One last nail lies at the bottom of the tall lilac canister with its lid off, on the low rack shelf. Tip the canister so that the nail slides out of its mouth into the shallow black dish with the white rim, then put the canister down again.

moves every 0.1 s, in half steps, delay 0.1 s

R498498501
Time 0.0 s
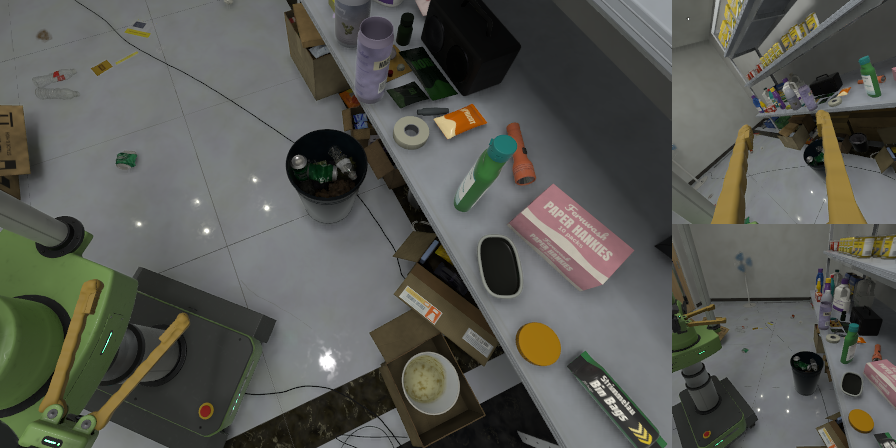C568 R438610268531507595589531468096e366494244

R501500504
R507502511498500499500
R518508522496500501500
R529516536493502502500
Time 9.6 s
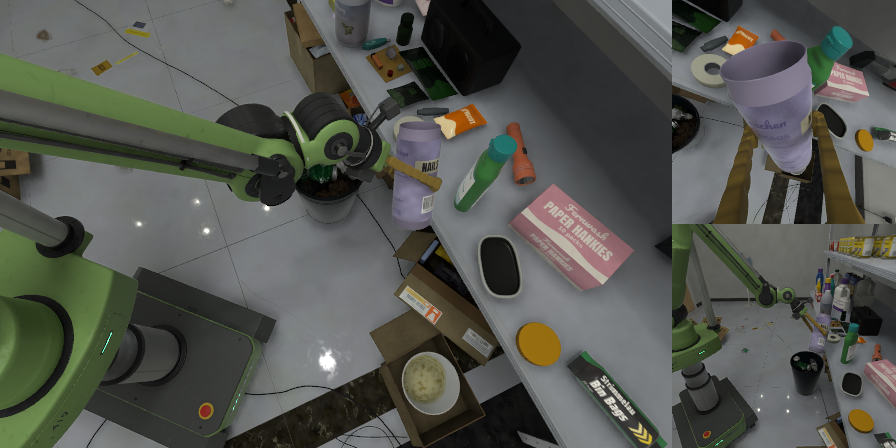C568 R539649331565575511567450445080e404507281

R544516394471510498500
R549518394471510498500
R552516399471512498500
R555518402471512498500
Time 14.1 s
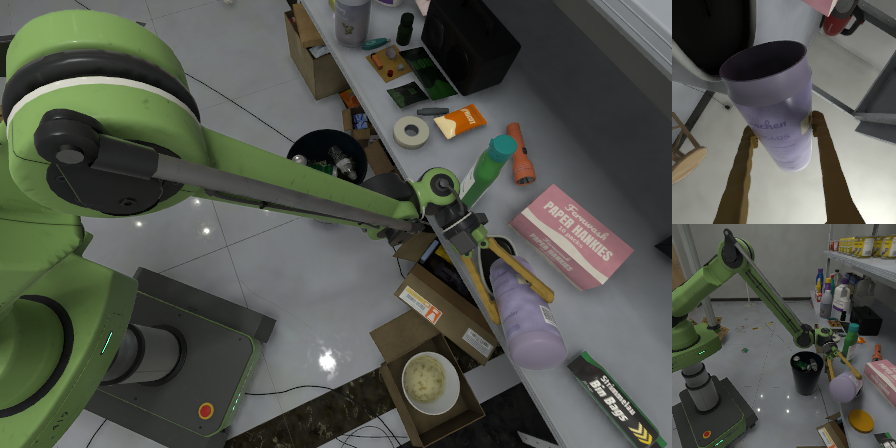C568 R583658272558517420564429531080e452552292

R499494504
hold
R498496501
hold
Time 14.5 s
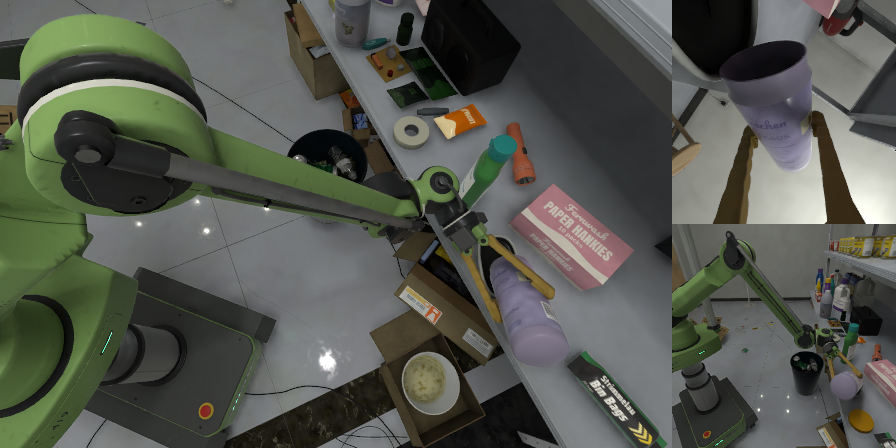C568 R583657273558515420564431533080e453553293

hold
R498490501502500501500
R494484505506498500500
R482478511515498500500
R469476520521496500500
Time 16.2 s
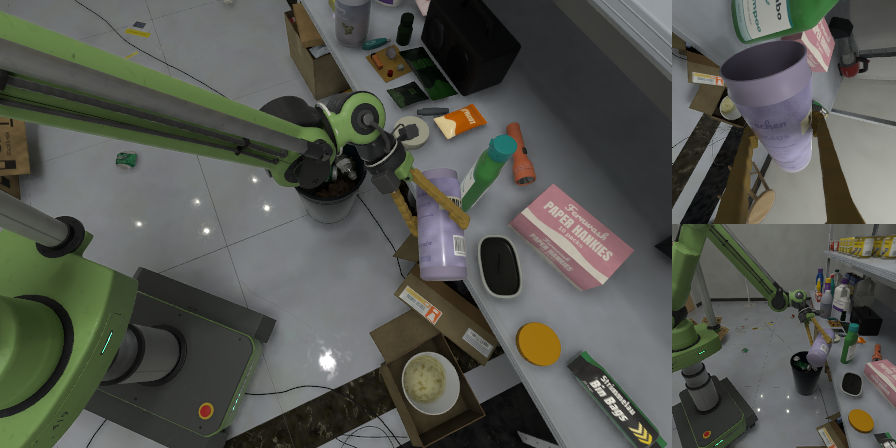C568 R546649310564567462568428487080e414514288

R463492602539494503500
R465492602539494503500
R466492605538492505500
R468492607540492506500
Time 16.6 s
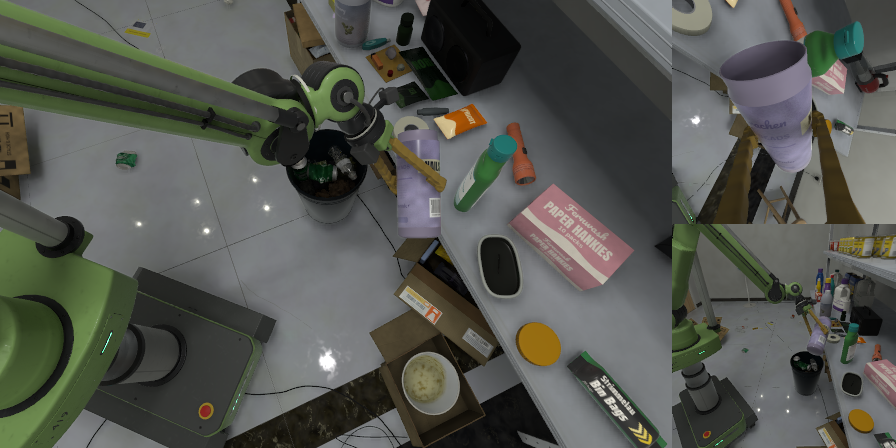C568 R538648331563576484571436470080e406510287

R470492606540494506500
R469492608541494504500
R471492608539494503500
R473492609538494505500
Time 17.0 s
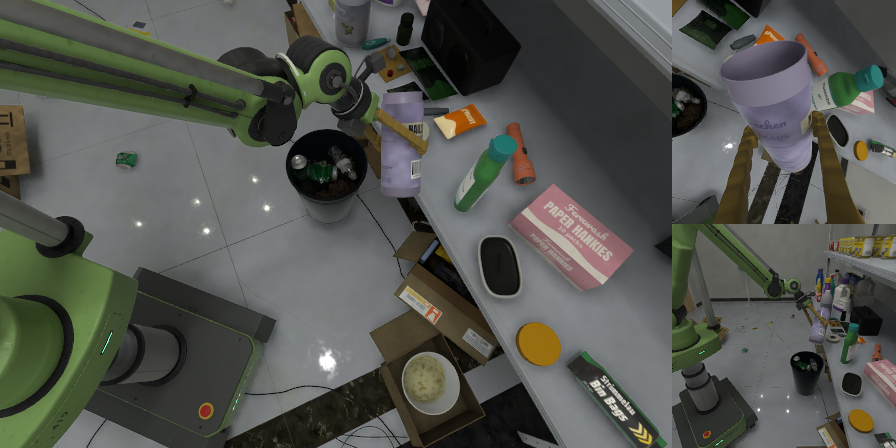C568 R531647353560579509574449457080e402508288

R475494611540494506500
R477496612541494504500
R478500613539494503500
R482504616539494503500
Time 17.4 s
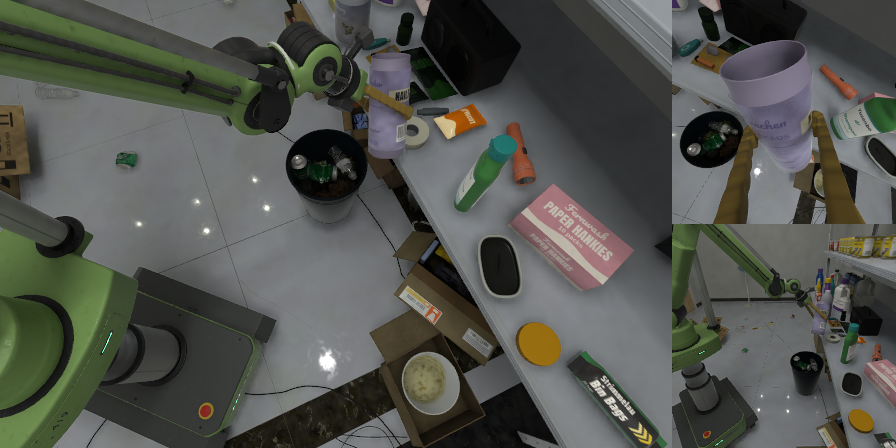C568 R526645376557575533577465447080e402509292

R486508615541494504500
R488512615540494506500
R491518612538494505500
R493522605537494503500
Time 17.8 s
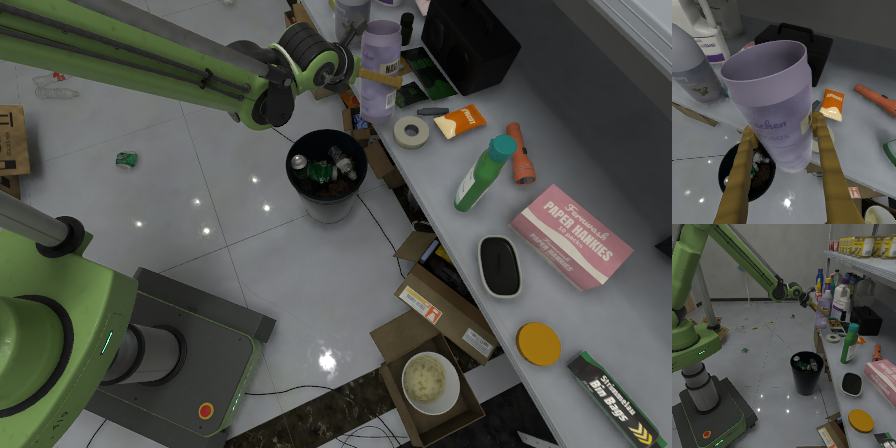C568 R522647400553565555580483443080e407515300

R496530591530496503500
R498538570524496503500
R500540542514496502500
R500540521508498500500
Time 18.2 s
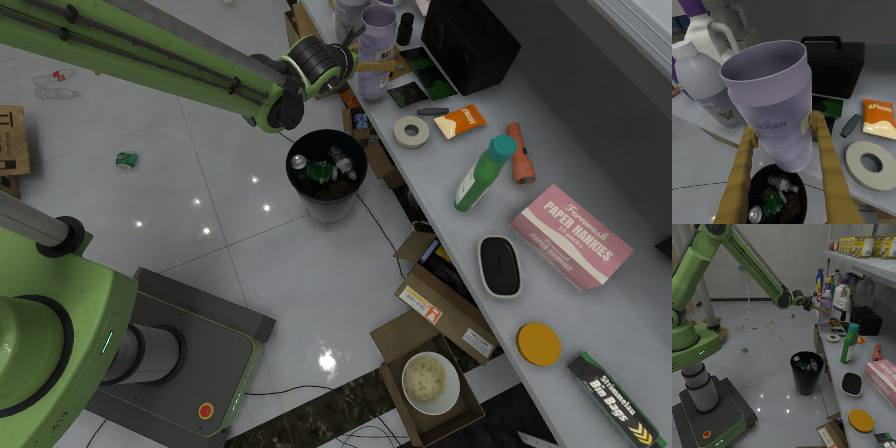C568 R521653419549552569582498443080e415525310

R497532510
R497526503
R498514501
R498508499
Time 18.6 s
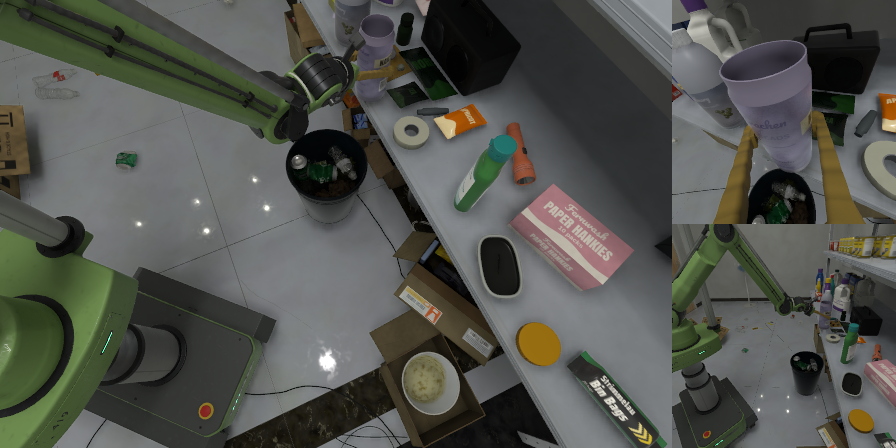C568 R521660422549550572583500444080e419530314

hold
hold
hold
R498500501498500499515
hold
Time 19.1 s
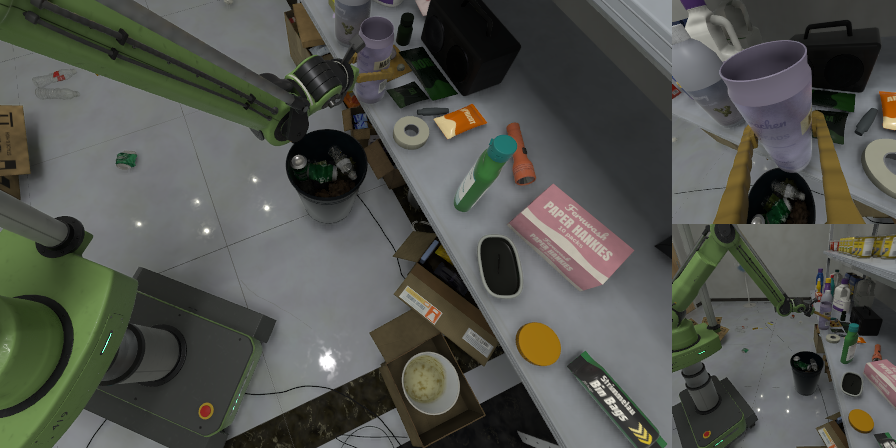C568 R521661422549550572583500444080e419531314

hold
hold
hold
hold
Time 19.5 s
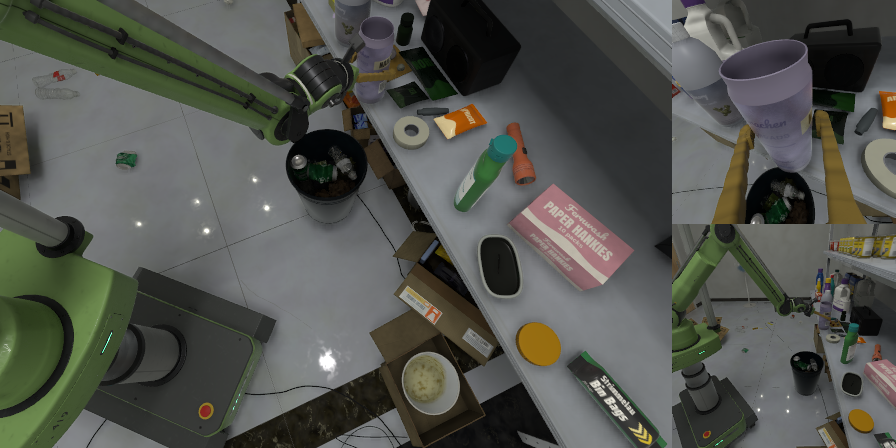C568 R521662422549550571583500444095e419531314

R497496497
R491492489
R480482475
R470470460
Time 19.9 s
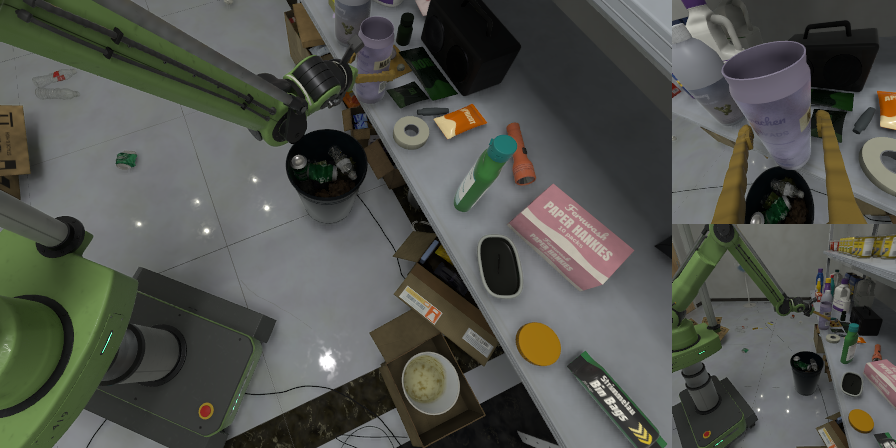C568 R520661420549550571583500444095e419530314

R460458446
R453452436
R453452436
R456456439
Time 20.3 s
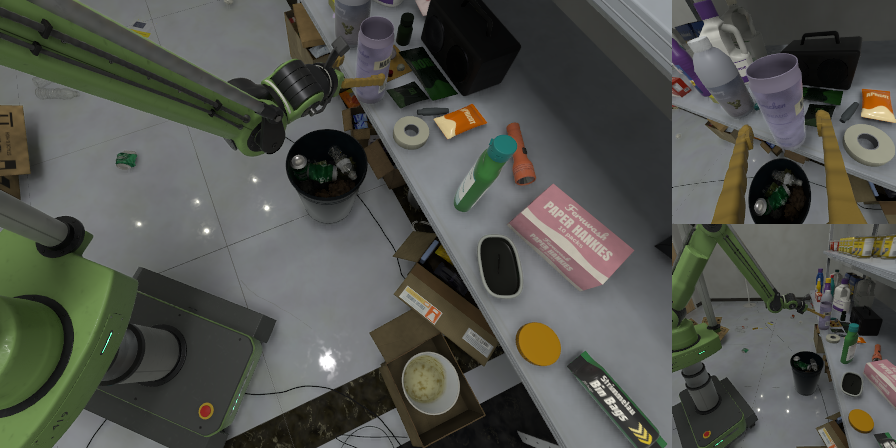C568 R512652408549550571583500444096e412521306

R466466454
R476476470
R488488486
R494494494
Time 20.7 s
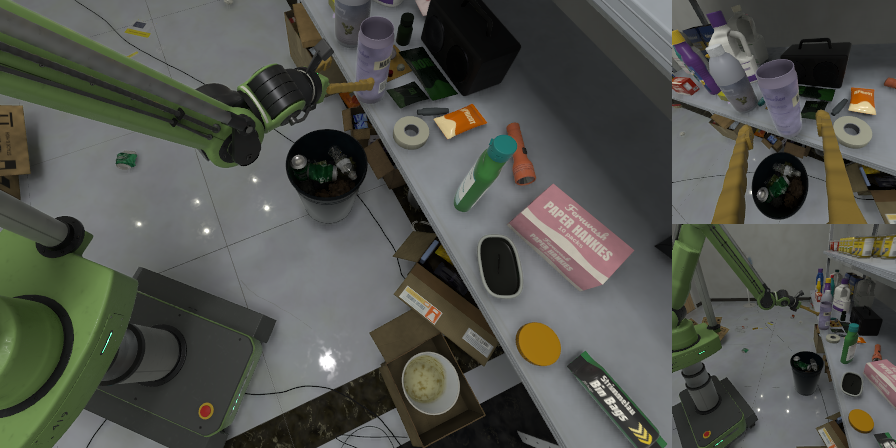C568 R505646399549550571583500444096e405513298

hold
hold
hold
hold
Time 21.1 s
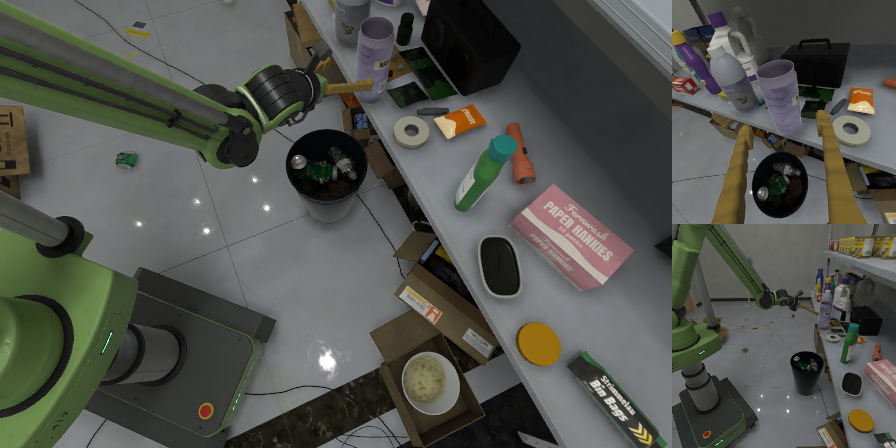C568 R505645398549550571583500444096e404512297

hold
hold
hold
hold
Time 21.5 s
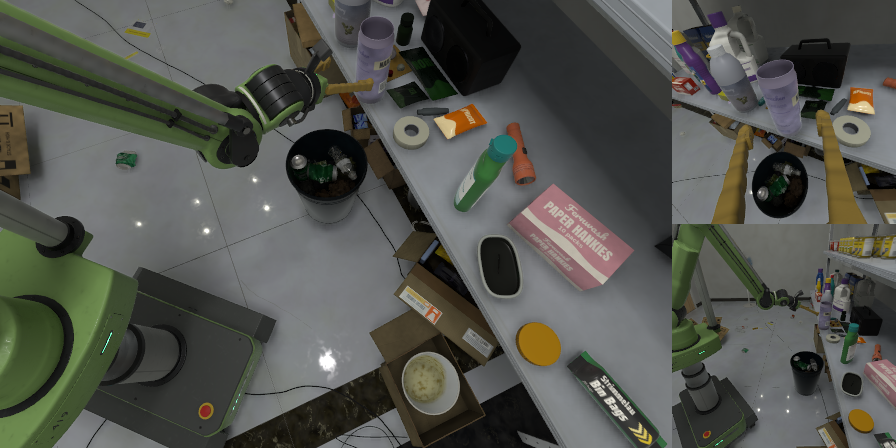C568 R505645398549550571583500444096e404512297

done
